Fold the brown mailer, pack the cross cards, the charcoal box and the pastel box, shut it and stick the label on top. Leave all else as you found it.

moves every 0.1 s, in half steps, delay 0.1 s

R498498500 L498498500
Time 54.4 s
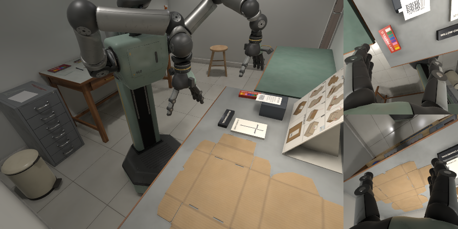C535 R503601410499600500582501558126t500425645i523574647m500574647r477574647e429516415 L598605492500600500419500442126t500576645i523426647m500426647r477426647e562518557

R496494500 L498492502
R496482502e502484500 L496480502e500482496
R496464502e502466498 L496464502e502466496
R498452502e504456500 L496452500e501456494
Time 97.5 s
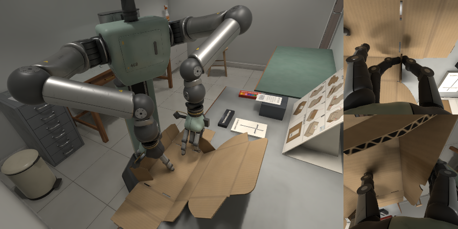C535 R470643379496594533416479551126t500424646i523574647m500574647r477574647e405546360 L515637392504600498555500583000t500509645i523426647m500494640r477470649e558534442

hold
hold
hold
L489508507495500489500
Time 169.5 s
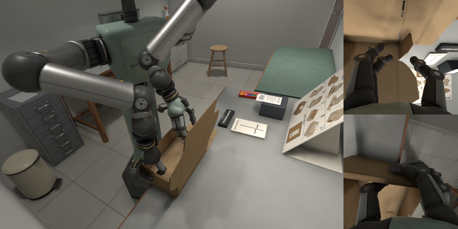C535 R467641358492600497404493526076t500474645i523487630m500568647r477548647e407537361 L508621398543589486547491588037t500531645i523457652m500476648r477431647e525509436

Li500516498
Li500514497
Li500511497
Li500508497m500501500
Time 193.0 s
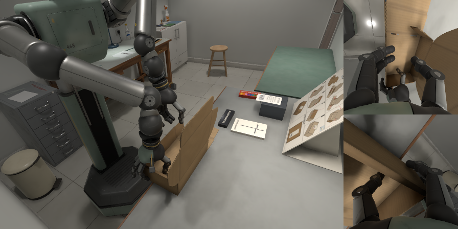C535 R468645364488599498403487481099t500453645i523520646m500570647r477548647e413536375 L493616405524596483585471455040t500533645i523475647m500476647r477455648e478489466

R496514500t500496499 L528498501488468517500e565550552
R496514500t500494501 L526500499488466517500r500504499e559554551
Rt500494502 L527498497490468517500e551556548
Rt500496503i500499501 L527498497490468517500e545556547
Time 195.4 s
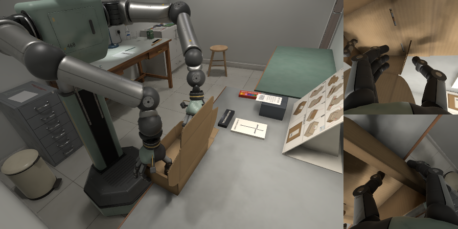C535 R470646364491600498402491481094t500458645i523521647m500570647r477548647e412536373 L514635403502592461580522556052t500536645i523466647m500466647r477465647e505529496

L444502476513516477500
L453504472512520479500
Rt500486503i500503502 L463504472510526481500
Rt500483502i500507503 L474504477508528485500
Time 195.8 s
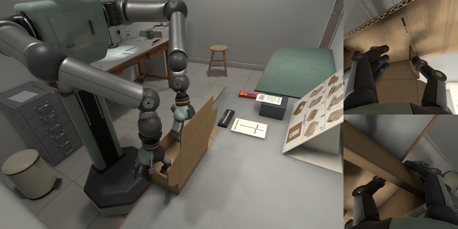C535 R468646363489599498402489481087t500465642i523516645m500570647r477548647e413536374 L505636398510594467588507546053t500536645i523466647m500466647r477465647e501526486

Rt500480502i500508503 L482502478504530486500
Rt500477500i500504501 L488504479501532488500e490514481
Rt500475499i500499499 L492506479503532488500e490516485
Rt500474498i500497499 L498508482503532488500e488508481
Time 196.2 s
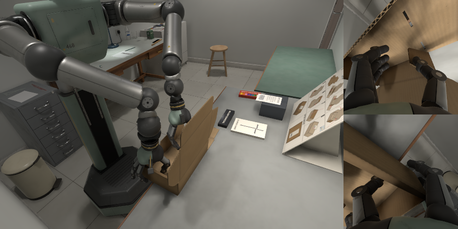C535 R467646363489599498402488481094t500458643i523523648m500570647r477548647e413536374 L502637393512594467597496525053t500536645i523466647m500466647r477465647e498526480

Rt500478498 L502504480504532486500e487504476
Rt500484500 L506504481504532486500e490514485
Rt500493503 L510504481503532488500
Rt500502505 L514506481501530488500
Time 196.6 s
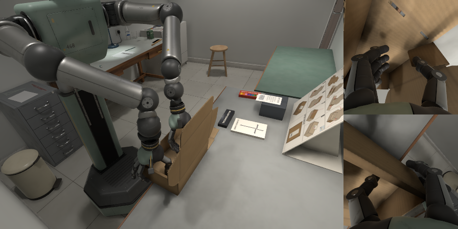C535 R468646363489599498402489481109t500443643i523520647m500570647r477548647e412536373 L503638389513593467599486501053t500536645i523466647m500466647r477465647e496528476

Rt500508505 L518506480501526488500e490520483
Rt500512504 L516504484501516492500e493522489
Rt500517502 L507502495500506498500e497510494
Rt500517500 L497480506500492504500e505492509
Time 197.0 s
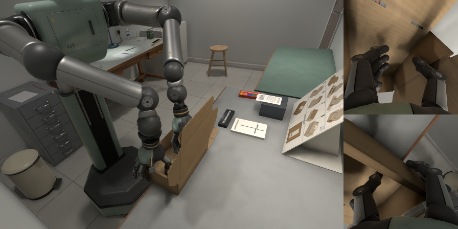C535 R470645363491600498402491481102t500450647i523521647m500570647r477548647e412536373 L506639385514593466597480485051t500535645i523466647m500466647r477465647e494531473

Rt500513498i500498499 L490452515497478510500
Rt500507497i500495498 L486432521497470512500
Rt500502496i500492497 L483432524497468512500
Rt500502495i500491497 L480440530499472510500
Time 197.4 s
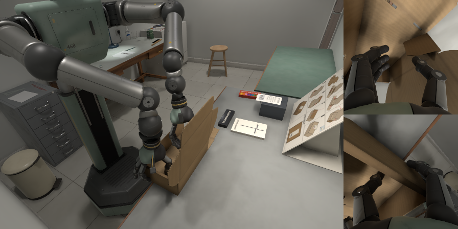C535 R470646363491600498402491481100t500452645i523521647m500570647r477548647e412536373 L504629389513593466599486501052t500535645i523466647m500466647r477465647e497527478

Rt500503496i500491498 L479454540501482508500
Rt500505499i500494500 L474472555504500500500
L468492573507520493500e517478544
L464506583507530489500e515482542
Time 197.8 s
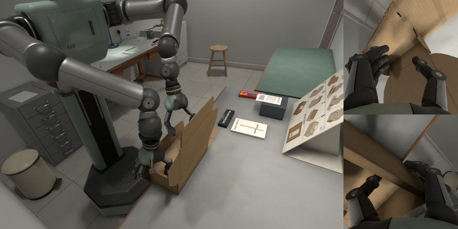C535 R469646363489599498402489481103t500449641i523516646m500570647r477548647e413536374 L499621399513594468599489508052t500536645i523466647m500466647r477465647e501521487

L464508585508530487500e513484542
L462510584508532487500e511484542
L462510582510532487500e510492537
L462512582510532487500e508496533
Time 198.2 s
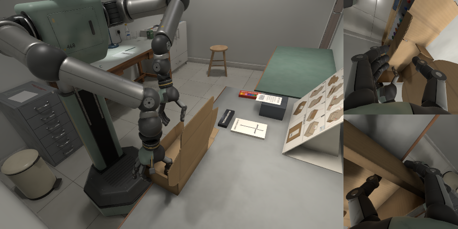C535 R469646363489599498402489481103t500448641i523516646m500570647r477548647e413536374 L491622417516594470596479484052t500536645i523466647m500466647r477465647e505517497

L465516579509530489500e507494531
L473530563507524491500
L483550540505514494500
L490566519
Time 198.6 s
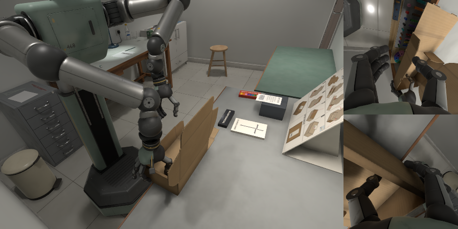C535 R469646363489599498402489481103t500448641i523516646m500570647r477548647e413536374 L485628432517594472589473464052t500536645i523466647m500466647r477465647e506516504

L495570506e504566500
L515548494e505556511
L538516486502500502500
L546496471502500504500
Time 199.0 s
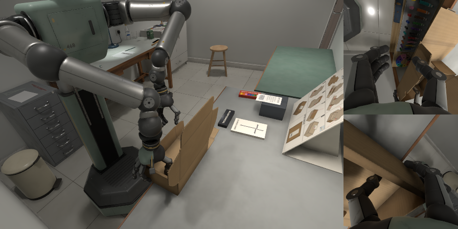C535 R469646363489599498402489481103t500449641i523516646m500570647r477548647e413536374 L487640433517595472589473463052t500536645i523466647m500466647r477465647e507528505

L543490459503500506500
L530490449505500509500
L516492444507500509500
L503492442507500509500
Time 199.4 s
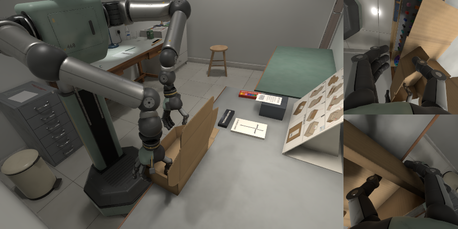C535 R469646363489599498402489481103t500449641i523516646m500570647r477548647e413536374 L495639424512596476590479462052t500535645i523466647m500466647r477465647e506527502

L493492441505500509500
L482494444505500509500t500502500
L472496448505500507500e477502441
L459498457504500504500e476502443
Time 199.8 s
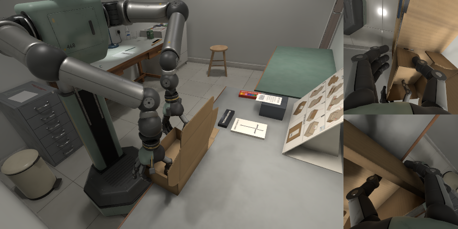C535 R469646363489599498402489481103t500449641i523516646m500570647r477548647e413536374 L493638412505598480591488461052t500536645i523466647m500466647r477465647e503528490

L449498468
L444500482
L442502493
L458502501
